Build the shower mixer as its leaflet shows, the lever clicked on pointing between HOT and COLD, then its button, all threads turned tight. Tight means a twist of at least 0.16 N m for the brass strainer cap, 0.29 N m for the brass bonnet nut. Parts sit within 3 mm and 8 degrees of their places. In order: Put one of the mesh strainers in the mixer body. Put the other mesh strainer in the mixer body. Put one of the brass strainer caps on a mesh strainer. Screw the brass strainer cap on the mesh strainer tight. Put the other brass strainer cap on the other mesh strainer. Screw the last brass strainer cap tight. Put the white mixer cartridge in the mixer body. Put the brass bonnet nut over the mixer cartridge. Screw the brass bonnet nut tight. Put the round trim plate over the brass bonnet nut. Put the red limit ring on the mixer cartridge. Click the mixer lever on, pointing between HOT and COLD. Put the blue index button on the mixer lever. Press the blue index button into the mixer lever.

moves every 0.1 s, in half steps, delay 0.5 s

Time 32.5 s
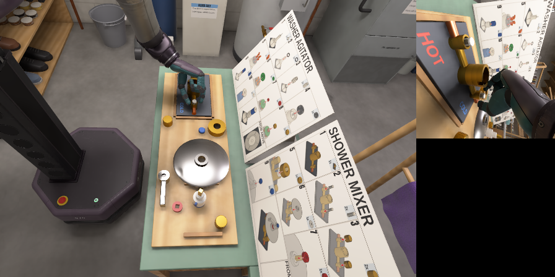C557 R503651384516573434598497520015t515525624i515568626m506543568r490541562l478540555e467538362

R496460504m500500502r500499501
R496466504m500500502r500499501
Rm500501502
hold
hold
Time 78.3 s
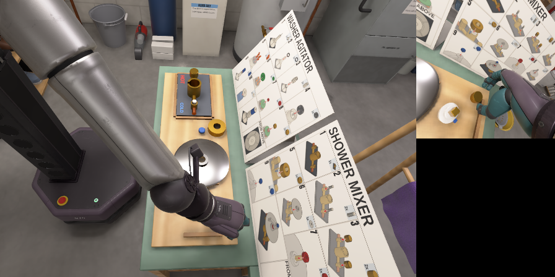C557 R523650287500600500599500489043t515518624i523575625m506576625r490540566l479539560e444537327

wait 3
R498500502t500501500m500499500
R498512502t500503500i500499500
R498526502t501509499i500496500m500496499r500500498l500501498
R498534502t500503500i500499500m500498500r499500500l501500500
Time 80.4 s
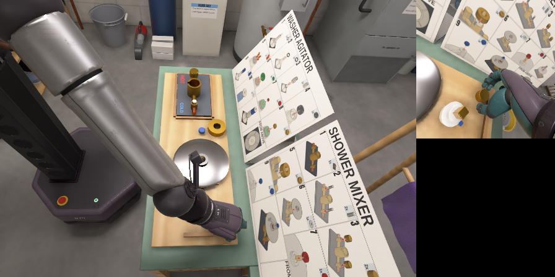C557 R523658288500600500599500489041t515519624i524575625m506575625r490540566l478539560e445546328

Ri500498500m500495500
Rt501505499m500499500
Rt501514497i499496499m500498499r500500497l501500498
Rt501517496i499495499m500497498
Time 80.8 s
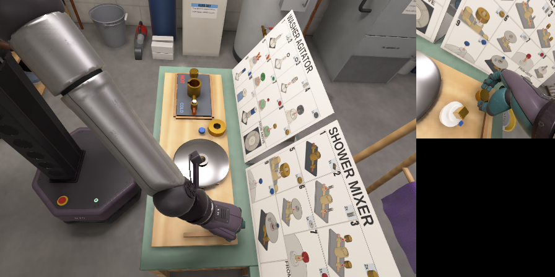C557 R523658288500600500599500489028t515526625i524569625m506568625r490540566l478539560e445546328

Rt501512497i500496499r500500497l501500497
Rt501512497i499494498m500495498r500500497
Ri499493498m500494498r500500497l501500497
Rr500500497
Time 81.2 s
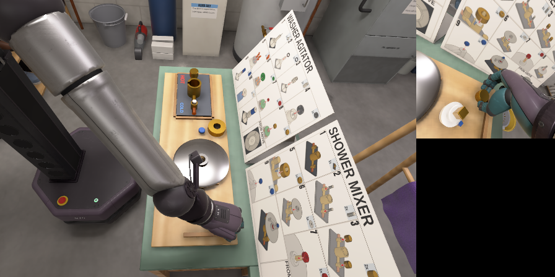C557 R523658288500600500599500489026t515526624i524567625m506566626r490540566l478539560e445546328

Rt501512497r500500497l500500498
Rt501513497l500500498
Rr500501497l500500498
R498486502t501514496i499493498m500494497l500501498
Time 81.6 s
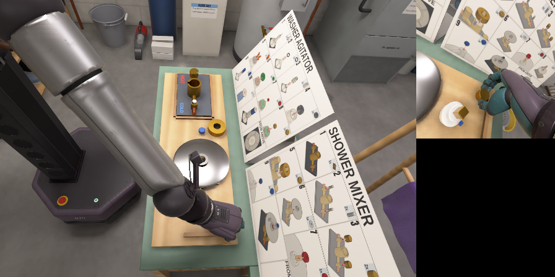C557 R523658288500600500599500489024t515528624i524568625m506567625r490540562l479539556e445546328

R496464504m500493497
R496434519500486500500i499492498r499501499l500501499
R490408541500464500500t501515496l500501499
R485398570500440500500r500501499
R480406595500420500500t501517495i499491498m500492497r500501499l500501499
R475422613500410500500r500502499
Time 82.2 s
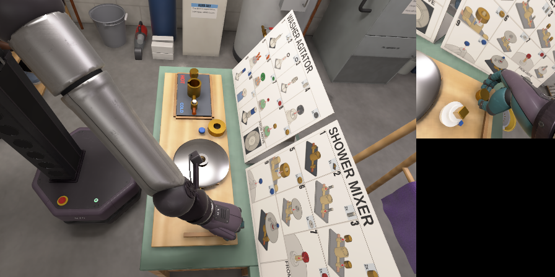C557 R523658288500600500599500489024t515528624i524568625m506566625r491541558l479540553e445546328

R472442621500404500500
R473456627502402500500
R473468627502402502500
R471478628502402502500e531486529
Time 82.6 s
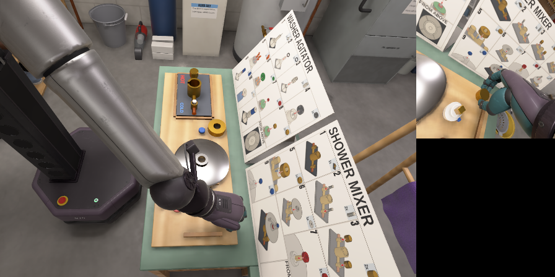C557 R522647292500600500600500502024t515528624i524567625m506566625r490542557l478541551e443534325

R473484627502402502500
R471492628502402500500
R473496627502402500500
R471500628500402500500
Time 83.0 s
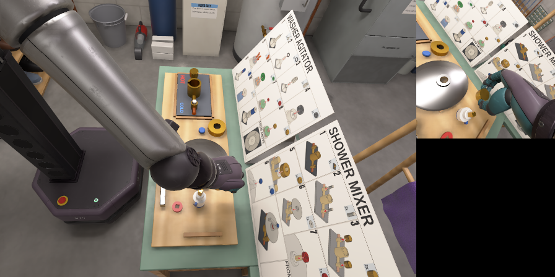C557 R519637309500600499588500548023t515529624i524567625m506566625r490543556l478542551e441523325

R473504625500402502500
R471508626500402502500
R473510627500402502500
R471514630500402502500
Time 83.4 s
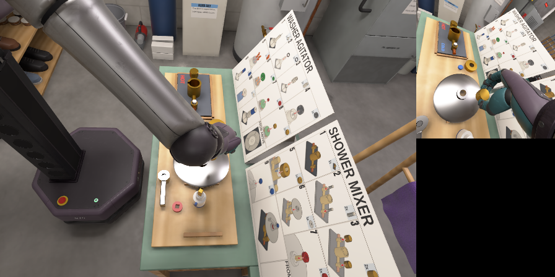C557 R515634328500600499553500585023t515529624i524567625m506566625r490543556l478542551e446521329

R471516632500402502500
R471522630500404500500
R473526625500408500500
R475530609500420500500
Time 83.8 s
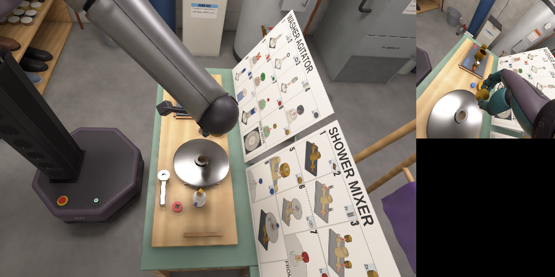C557 R511634347501600500504500600023t515529624i524567625m506566625r490543556l478542551e453521337

R481530584500438502500
R488524556500458502500
hold
R493508513
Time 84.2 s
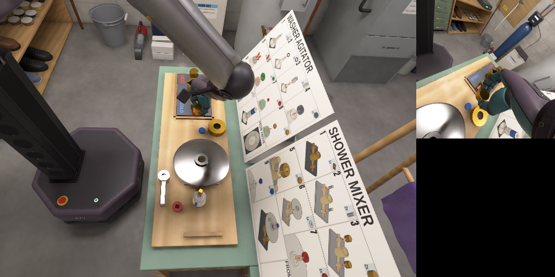C557 R507637367500600500453501588023t515529624i524567625m506566625r490543556l478542551e461523350

R496502504
hold
hold
hold
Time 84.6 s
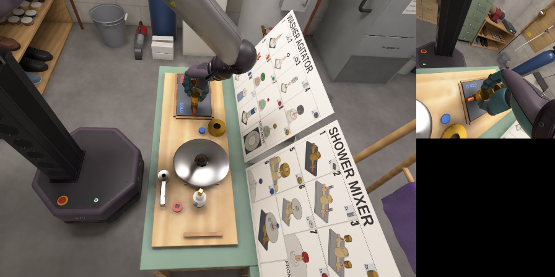C557 R504642382500600500424500565023t515529624i524567625m506566625r490543556l478542551e467527362

hold
hold
R498498498
hold
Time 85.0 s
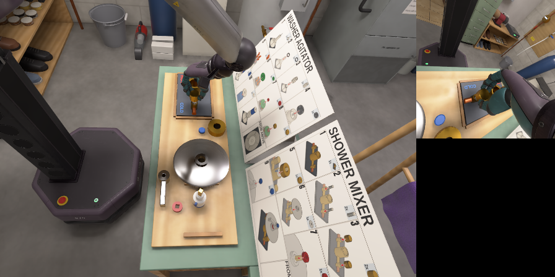C557 R504643384500600500421500562023t515529624i524567625m506566625r490543556l478542551e467528363

hold
R498504498
R498508496
R498514498
R498514498
R498516500
R498516500
R498520500500500498500
R498522500
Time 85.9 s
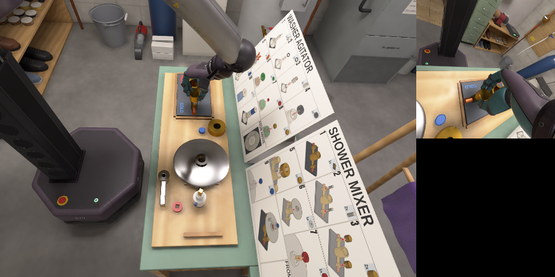C557 R504644383500600500422500562023t515529624i524567625m506566625r490543556l478542551e467528363

R498518498
hold
hold
R498500498t503516495
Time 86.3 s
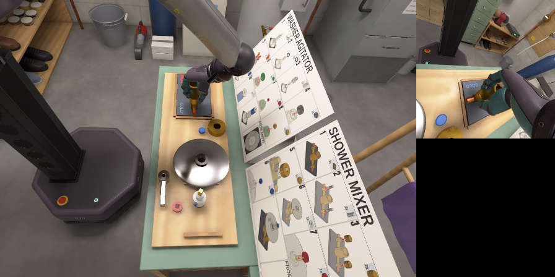C557 R504646383500600500422500562023t515529624i524567625m506566625r490543556l478542551e468531364

hold
hold
R498500498500516500500t503522493i498488497m499490497e500498496
R498500498500536500500t503523492i498488496m499489496
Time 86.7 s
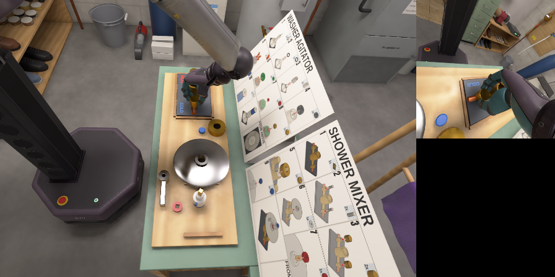C557 R504649383500600500422500562023t515529624i524567625m506566625r490543556l478542551e468533364

R498500498500572500500
R498500498500606500500i498488496
R498500498500630498500
R498500498502644498500
R498500498502648500500
R498500498502650500500e436464402
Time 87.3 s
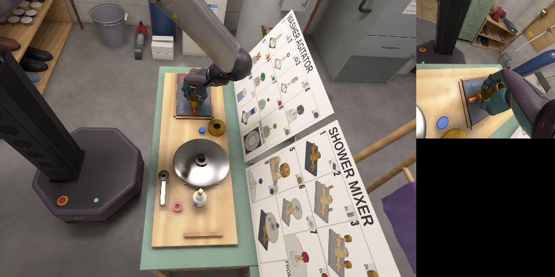C557 R504649383500600500428500569023t515529624i524567625m505566625r490543556l478542551e467533363

R496500498502652500500
R496502500500652500500
R494502501500648502500t500524492m500492497
R494502501500646502500e364642371
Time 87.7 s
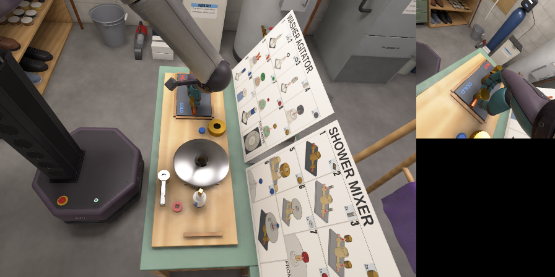C557 R504649383501600500485500599022t516529624i524567625m505566624r490543556l478542551e462527351

R496500500500646502500
R498498500500648500500e390700447
R500498500500652498500
R498498498500652498500e492646537
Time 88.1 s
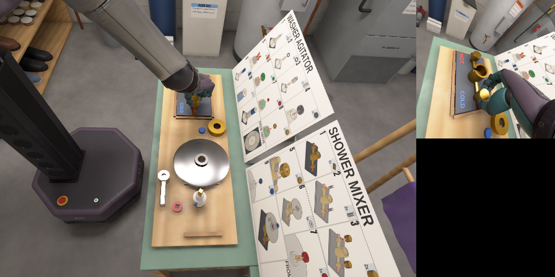C557 R503649383501600500560499580022t517528624i523566624m505564624r490543556l478542551e452523335

R498500498498652498500e560576570
R498500500498652498500e602526592
R498500500498652498500e620498606
R500500500496652498500e606506610
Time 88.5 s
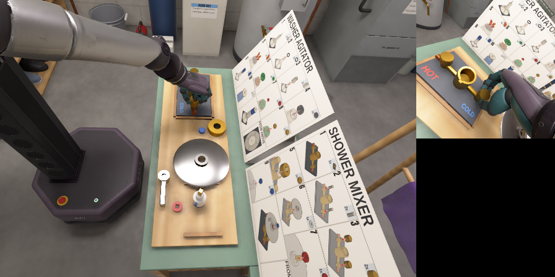C557 R503649383499600500599501517023t513529624i523566624m505566624r490543556l478542551e433544318

R500500500496650500500e590510607
R500498500496650500500t504524492m500490497
R498500500498650502500e556522593
R498500500498652502500e547514584
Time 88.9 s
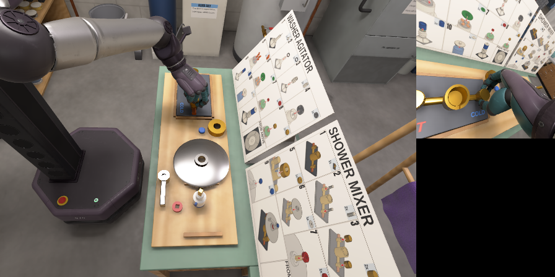C557 R503649383499600501581501442023t514529624i523566624m505566624r490543556l478542551e436561325

R498500500500652502500e548490575
R498500500498652500500e541486564
R500500500500650500500e529490549
R500500498500648500500
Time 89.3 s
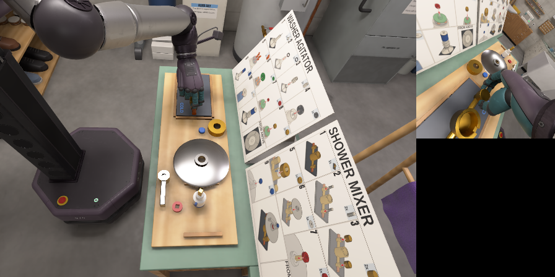C557 R503649383501600501516501401023t513528624i523566624m505565625r490543556l478542551e450562341

R500500498500634500500
R500500498500614500500
R500500498500578502500
hold
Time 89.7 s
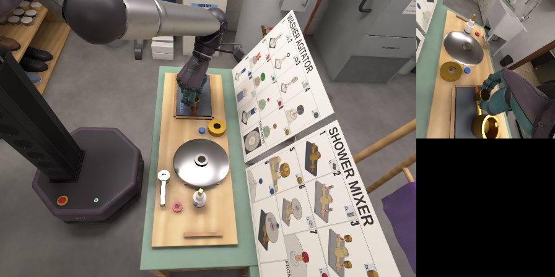C557 R503649383501600500441500419023t514528624i523566624m505565625r490543556l478542551e457562352

R498500500500520500500
hold
hold
hold
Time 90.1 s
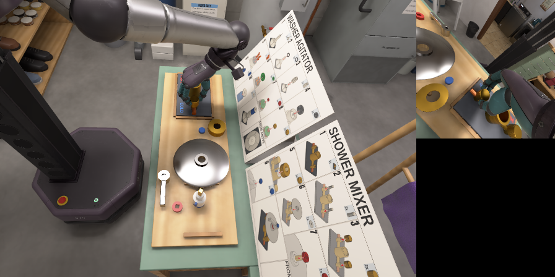C557 R504649383501600500403500475023t514528624i523566624m505565625r490543556l478542551e458564356

Rt504520494i499491498m500492497
Rt501508498i500497499m500497499
R498500498502498500500t500499500i500501500m500501500
R498500498502496500500t500497500i500503500m500503500
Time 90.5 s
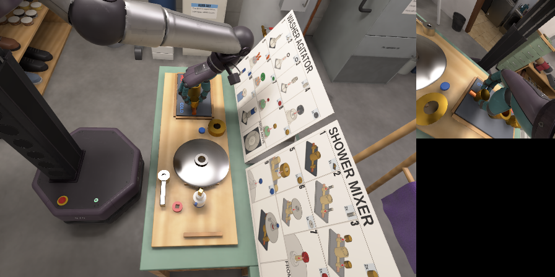C557 R504649383500600499401500488023t514528624i523566624m505565625r490543556l478542551e458565355

R498494498500490500500t500495500i500504500m500505500
R498486498500482500500t500492500i500508500m500508500r500499502l500499501
R498478498500470500500t501493500i500505500m501506500r500498506l501498505
R498476498500454500500t501496500r500498504l500499504e512468499
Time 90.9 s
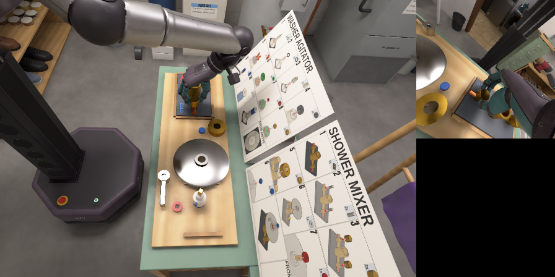C557 R504649383500600500401500488024t514528624i524567625m505566625r490543556l478542551e458565355

R496482498500424500500t501499500r500497504l500499503e518456502
R498490500500394500500r500498504l501498503e521450504
R498494500500372500500l501498503
R498498500498362500500
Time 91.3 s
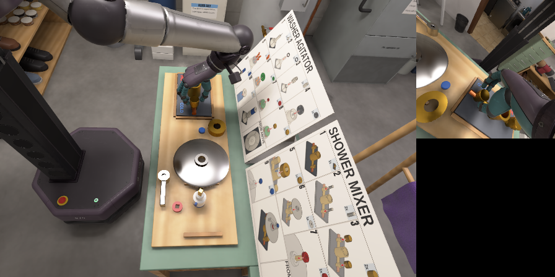C557 R504649383500600500402500482037t514521624i524573625m505573625r490543557l478541551e458565355

R498498500498358500500r500500502l500500501
R496498500498356500500r500501501l500501501
R496498500498354500500r500501501e494432462
R496498500498354500500r500501501l500501501
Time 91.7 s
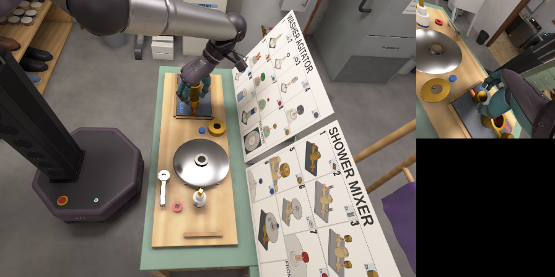C557 R504646383501600500417501445041t515519624i524574625m506575625r490539563l479539557e460559354

R496498500500354502500e481432450
R496498502500356502500
R494498503500356500500
R494498501500356500500e464424443
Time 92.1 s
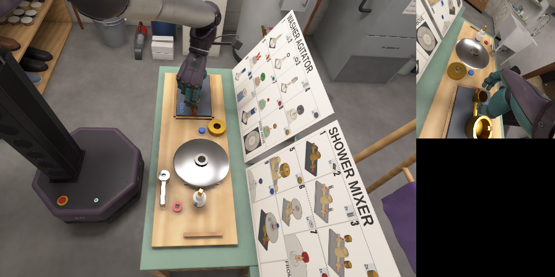C557 R504646383501600500477500403041t515519624i524574625m506575625r490540565l479539558e461550352

R494498501500354500500
R494498501500354500500e454438444
R494500501500354500500
R494500501500356500500
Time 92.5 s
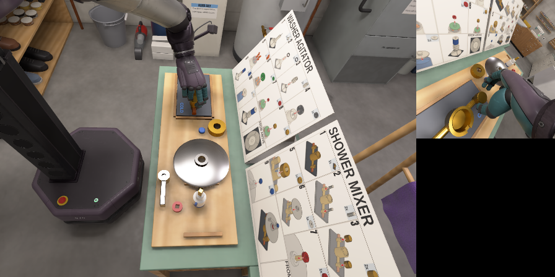C557 R504646383500600500551500414041t515519624i524574625m506575625r490540566l478539559e459539345

R494498499502356500500
R494498497502354500500
R493498495500354500500
R495498492500354500500e475544468
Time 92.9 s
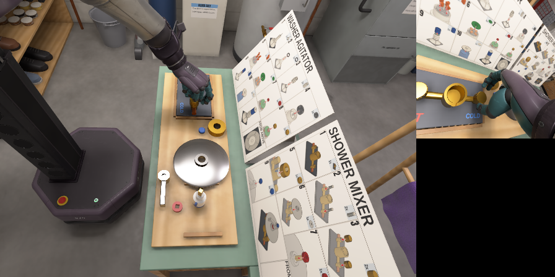C557 R504646383500600500597500475041t515519624i524574625m506575625r490540566l478539559e454528337

R497500490500356500500e497548492
R499498492502358500500e520554514
R502496496502374500500e533552529
R502496498502396500500
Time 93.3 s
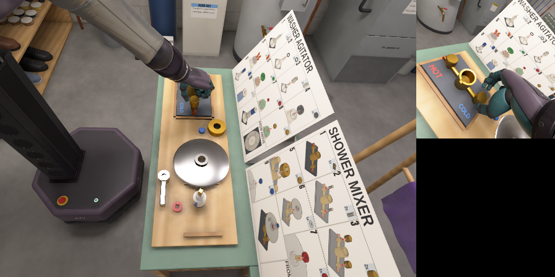C557 R504646384500600500587500549041t515519624i524574625m506575625r490540566l478539559e447522331

R502498498502432502500
R502498500500462502500
hold
hold
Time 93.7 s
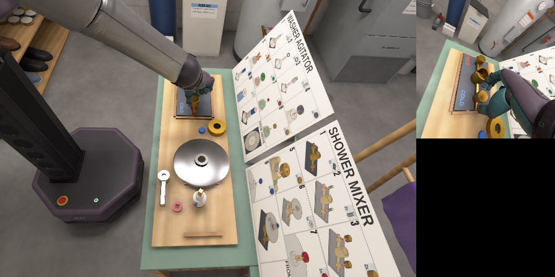C557 R503646383500600499528501596041t515519624i524574625m506575625r490540566l478539559e445529328

hold
hold
hold
hold
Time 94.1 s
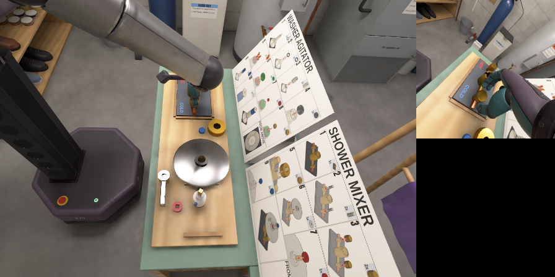C557 R503646383500600500491500600041t515519624i524574625m506575625r490540566l478539559e449534332

R498506500t500505500i500497500m500496500
R498514500
R498518500500502500500i500497500m500496500
R498516500t500504500i500497500m500496500
Ri500497500m500496500
R498504500500504498500t500503500i500497500m500496500
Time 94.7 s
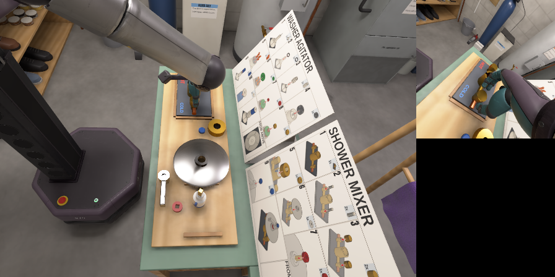C557 R503646383500600500490500599041t515519624i524574625m506575625r490540566l478539559e450534333

R498500500500506498500t500504500i500497500m500498500
R498500500500512500500i500497501m500501500
R498498500500524500500t500499500i500500501
R498498500500538500500t501508498i499498499m500495498r500500499
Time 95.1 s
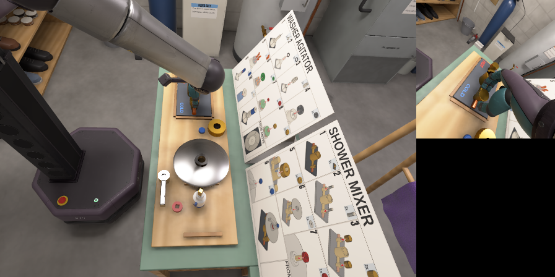C557 R503649383500600500490500600030t515525624i524570625m506569625r490540566l478539559e450536333

R498498502500564500500t502518495i499493498m500490497r500500497l501500497
R498498502500590500500i499492498
R498498502502616500500t502517495i499492498r500500497
R498498502502632498500t502518495m499491498r500500497l501500498
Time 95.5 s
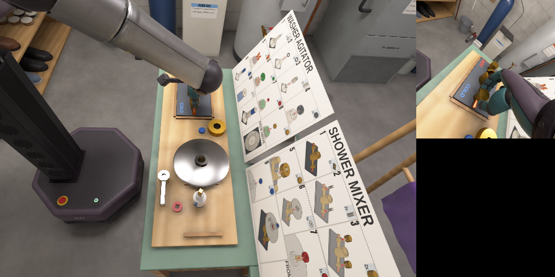C557 R503649383500600500494500600027t515527625i524568626m506569625r490540566l478539559e450536332

R500498502502642498500t502521494i499491498m499490497l501500498
R500498502500648498500t503524492i499491497m499490496r500500497l500500498e514470515
R500498500500650500500t503526491i498490497m500490496r500500497l500500498
R500498500498650500500l500500498
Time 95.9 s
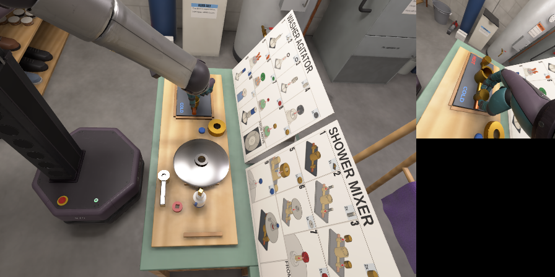C557 R503649383500600500528501596024t515528624i524567625m507566625r490540563l479539557e447533329

R498498498498650500500r500501498l500501498
R498498498498650500500e545550550
R498498498498650500500e544570554
R498498500498650500500r499501499l500501499
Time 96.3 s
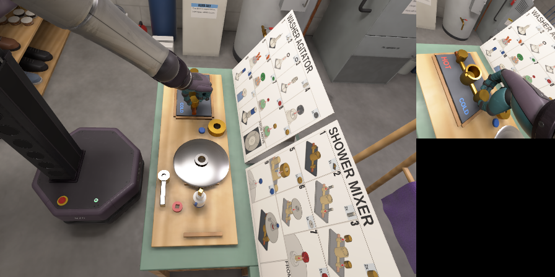C557 R503649383500600501585499552023t515527624i524565625m506565625r490540560l479539554e445528327

R498498500496650502500e541586564
R500498500496650502500
R498498500498650502500r500501499l500501499
R498498498498650500500e522584562
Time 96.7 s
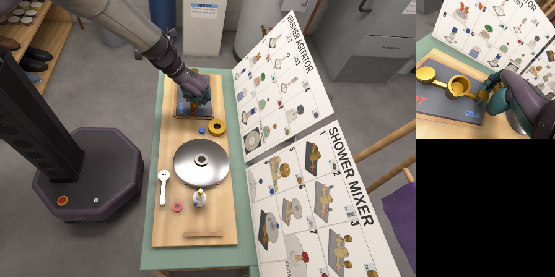C557 R503649383500600502597500476023t515527624i523565625m506565625r491541558l479540552e451530333

R498498498498650500500
R498498498500650500500
R498498498500650502500
R498498498500650502500
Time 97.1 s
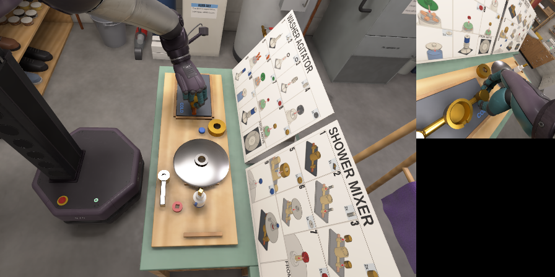C557 R504649383500600501551500414023t514527624i523565625m506565625r490542557l478541551e456542341

R498498498500652502500e495558533
R498498498500648500500
R498500498500632500500
R498500498500610500500
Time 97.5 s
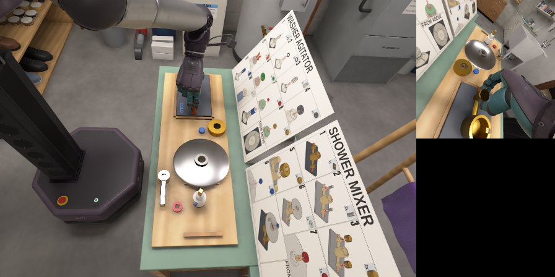C557 R503649383501600500475500403023t514527624i523565625m506565625r490542556l478542551e459553350

R498498498502574500500
R498498498502542500500
Rt505526491m499490496r500501500
hold
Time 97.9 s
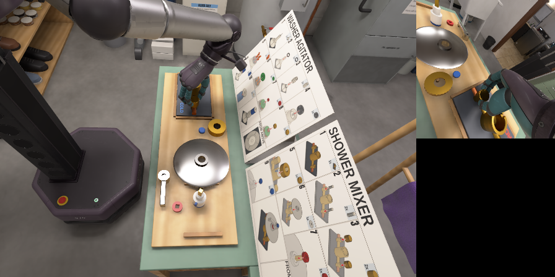C557 R503649383501600500414500449023t514527624i523566625m506565625r490542556l478542551e459562355

hold
R498498498500502500500
hold
hold
